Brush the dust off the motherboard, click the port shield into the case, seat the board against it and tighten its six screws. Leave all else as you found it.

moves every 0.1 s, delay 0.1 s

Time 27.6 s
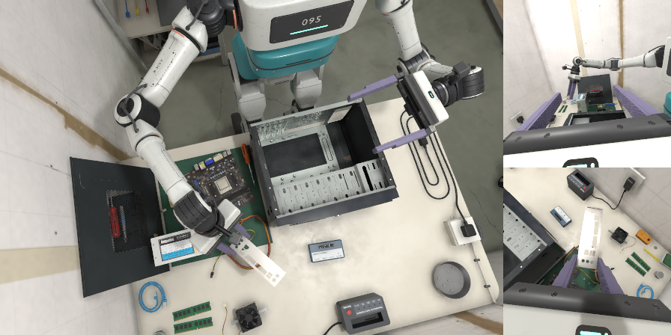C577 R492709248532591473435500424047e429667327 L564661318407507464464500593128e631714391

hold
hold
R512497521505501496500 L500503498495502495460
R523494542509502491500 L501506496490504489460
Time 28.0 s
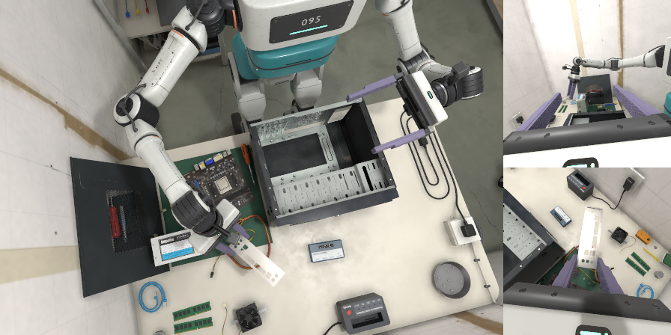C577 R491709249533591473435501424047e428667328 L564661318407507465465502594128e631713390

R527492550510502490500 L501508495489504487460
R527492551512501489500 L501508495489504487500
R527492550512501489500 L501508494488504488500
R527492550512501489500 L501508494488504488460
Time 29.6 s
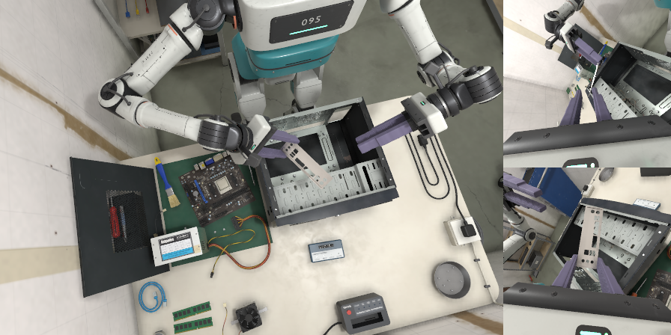C577 R527698315571570510445564446047e415673340 L566675308423554466519571568025e637696375

L503507493489504488500
L503507493489504488500
L501508492489504488500
L497510491490503489500
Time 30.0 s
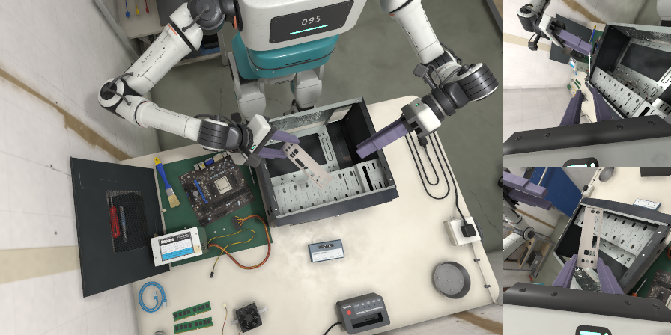C577 R527698315571570510445564446047e415673340 L568678305431561460537577553025e638694374

L487517487493502493500
L479522484497501497500
L483518487499500499500
L492509494
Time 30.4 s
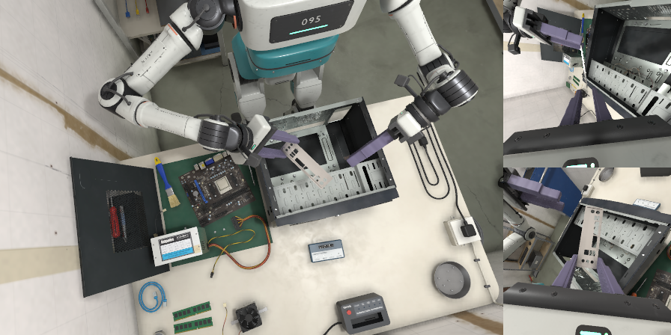C577 R527698315571570510445564446047e415673340 L561685299436564457546577545025e634696372

L498503498
L499501500
hold
hold
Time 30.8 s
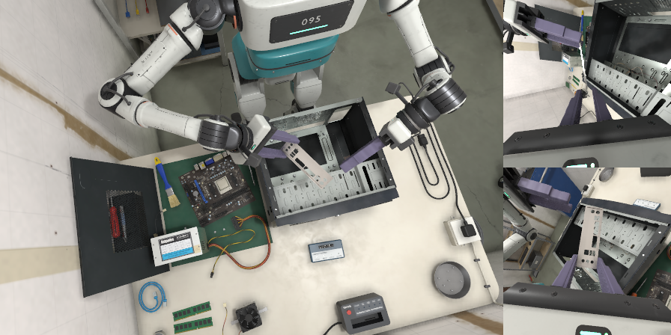C577 R527698315571570510445564446047e415673340 L560687298436563457546577545025e634696372

hold
L494506496
L488511492501500499500
L485513490
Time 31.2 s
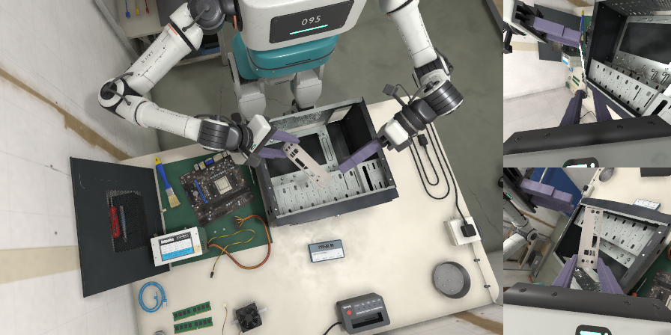C577 R527698315571570510445564446047e415673340 L558689296436564457546576545025e632697371

L485513490
L486514490500501500500e487507495
L487512491
L491508494
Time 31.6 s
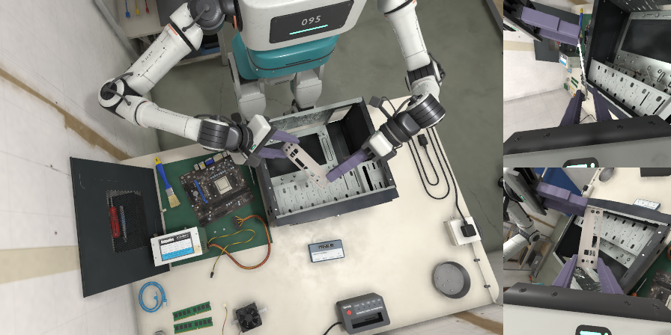C577 R527698315571570510445564446047e415673340 L551695292436564458547576545025e627699369

L496504497
hold
hold
L500500500500500499475
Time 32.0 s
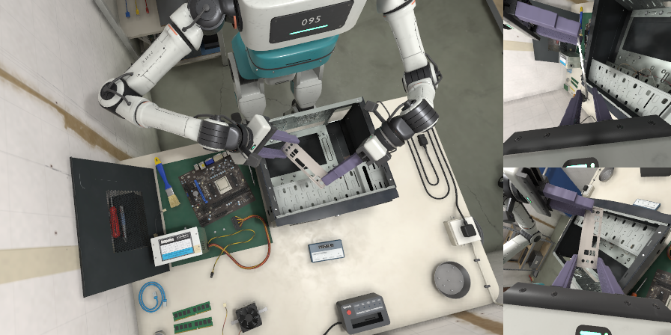C577 R527698315571570510445564446047e415673340 L550696291436564458547576545025e626699369

hold
hold
hold
hold
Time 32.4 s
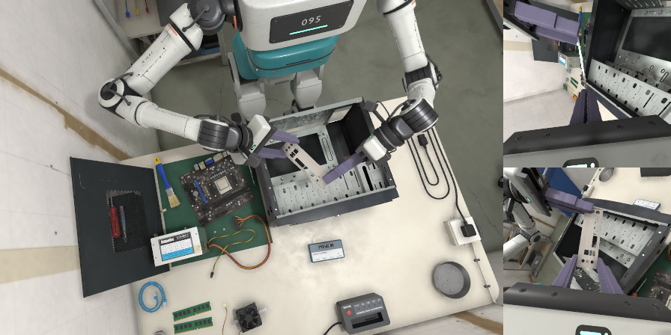C577 R527698315571570511445564446047e415673340 L550696291437565458547576545002e626699368

hold
R500500500500500500525
hold
hold
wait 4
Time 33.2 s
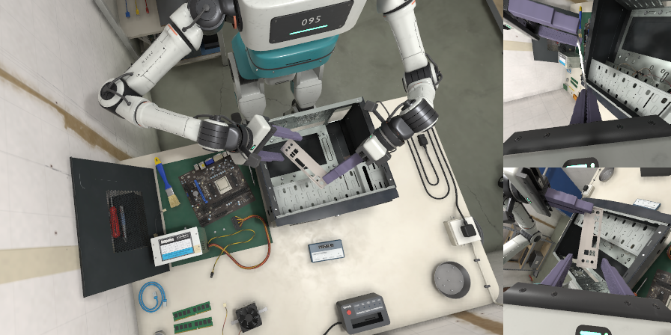C577 R527698315571570511445564446072e415673340 L550696291437565458547576545002e626699368

hold
R491494502
R474483505
R470480506
R481487504
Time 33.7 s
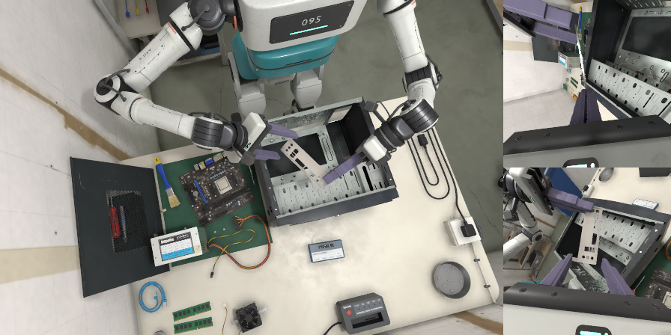C577 R520693316571570510445564446072e409668346 L550696291437565458547576545002e626699368

R493495502
hold
hold
R500500500
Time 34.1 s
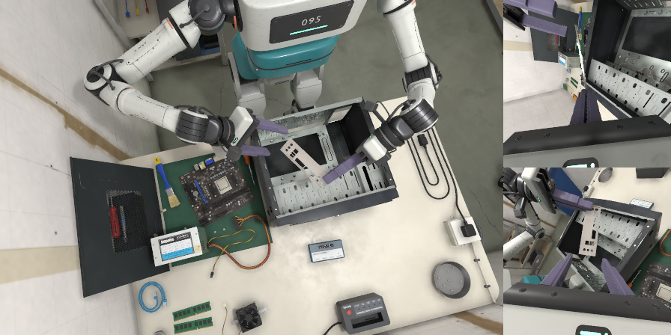C577 R517691317571570510445564446072e408667347 L550696291437565458547576545002e626699368

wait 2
R500500500500500500460 L504502509506495499500
R500500500500500500460 L508505519511490497500
R500500500500500500460 L510505522513488496500
L510506522513488496500
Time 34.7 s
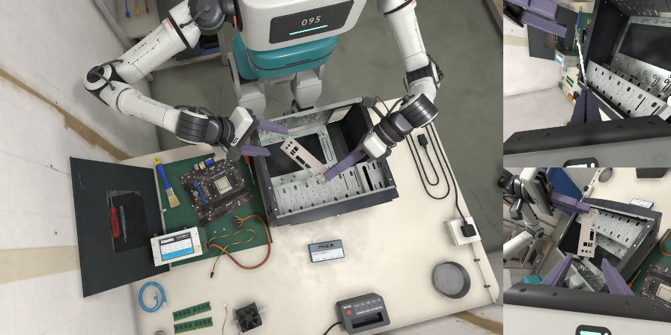C577 R517691317571570511445564446072e408667347 L552697296443571459544569557002e628698368

L509506522514488496500
R501501500500500501460 L509506522514488496500
R504506500503502505468 L509505523513489496500e504491496
R509513500505504510500 L510506523513489496500e508487497
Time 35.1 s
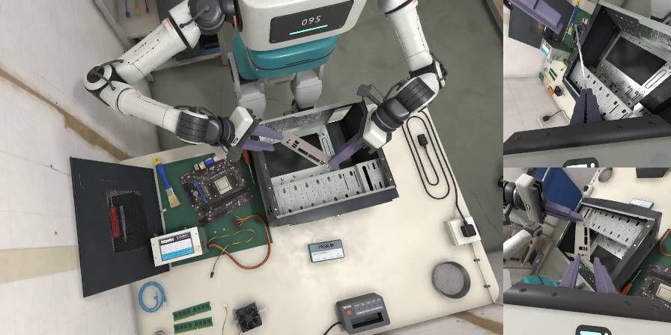C577 R517691317570571511444564447032e410668345 L557700306454582465535553577002e629695367

R512517501506505513500 L510505523513489496500e511482497
R512518501507506515500 L509505523514489497500e512481498
R512518501507506515500 L509505523514488497500e511482498
R512518501507506515500 L510505523513488496500e510484499
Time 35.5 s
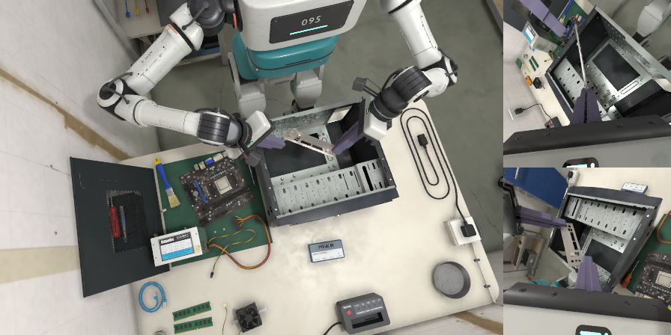C577 R522699317555582514428555458000e421670333 L561702316464590475522534591002e634687366

R512517501507506515500 L509504523513489496500e509483499
R512517502507506515500 L508504524514489497500e510482500
R513519503507506514500 L509505524514488497500e508483500
R513522505506505513500 L509504524513488496500e509484501
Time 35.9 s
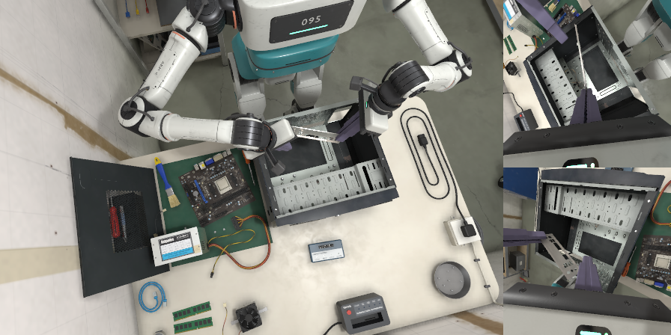C577 R527707318537591519414541471000e436670323 L565704327473596488506514599002e638680366

R514530509505502509500 L508504524513489496500e508483501
R515538512504500504500 L508504524513489496500e508484502
R516544515504499502500 L508505523513488497500e510486505
R517545516503499501500 L508507523513489497500e509486505
